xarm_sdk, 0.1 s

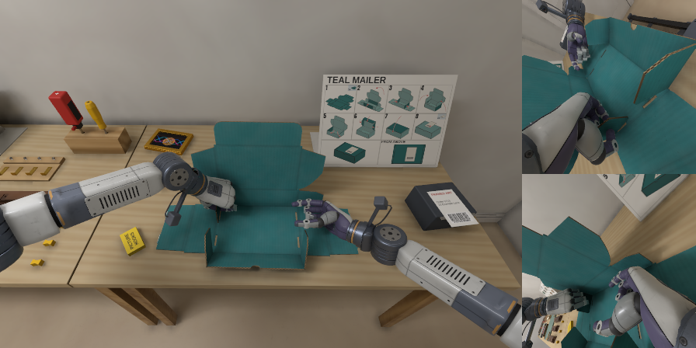R 505 -98 77, 1 100 -3, 93 -2 -37, 48, tips 15 3 125, 15 90 125, 6 44 74, -9 40 66, -21 39 60. L 550 118 30, 29 12 -95, 4 99 13, 3, tips 17 -31 107, 19 -52 106, 6 -46 63, -10 -43 56, -22 -42 51. Base. Head 0 48. Camera 128 0 651, 67 0 -74, 0 -100 0
right.set_servo_cartesian([505.4, -97.7, 76.8, -94.6, -67.9, 3.6])
right.set_gripper_position(428)
right.move_thumb(14.9, 3.4, 124.7)
right.move_index(15.1, 90.0, 125.2)
right.move_middle(6.2, 43.5, 74.4)
right.move_ring(-9.5, 40.0, 65.6)
right.move_little(-21.4, 39.5, 59.7)
left.set_servo_cartesian([550.4, 118.3, 29.9, 172.0, 16.3, 175.3])
left.set_gripper_position(26)
left.move_thumb(17.2, -31.1, 106.6)
left.move_index(19.3, -52.1, 105.8)
left.move_middle(6.5, -46.0, 62.7)
left.move_ring(-9.8, -42.5, 55.9)
left.move_little(-21.6, -42.3, 50.6)
base.move(0.0, 0.0, 0.0)
head.move(0.1, 48.0)

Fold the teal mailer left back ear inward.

right.set_servo_cartesian([505.5, -97.3, 76.6, -94.7, -67.9, 3.7])
right.move_thumb(14.8, 3.4, 124.7)
right.move_middle(5.5, 43.5, 74.5)
right.move_ring(-9.5, 39.9, 65.6)
right.move_little(-21.1, 39.7, 59.9)
left.set_servo_cartesian([552.2, 118.3, 31.2, 172.2, 16.5, 175.3])
left.set_gripper_position(207)
left.move_thumb(16.1, -16.4, 106.2)
left.move_index(16.8, -69.9, 106.9)
left.move_middle(6.5, -44.1, 69.6)
left.move_ring(-9.8, -42.0, 59.4)
left.move_little(-21.5, -41.1, 54.1)
base.move(0.0, 0.2, 0.0)
